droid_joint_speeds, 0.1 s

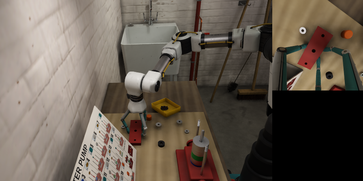R joints 84 23 -94 90 82 -83 -114, 627 -43 24, -1 0 -100, -100 -2 1, 54, tips 0 -48 199, 20 16 197, -21 16 197. Torso joints 337. Camera 560 731 788, 7 -83 -56, -100 -5 -5

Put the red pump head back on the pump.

[0.18, 0.05, 0.11, 0.12, 0.16, -0.19, 0.04, 0.78, 0.000, 0.000, 0.000, 0.000, 0.000, 0.000, 0.000, 0.000, 0.000, 0.002]
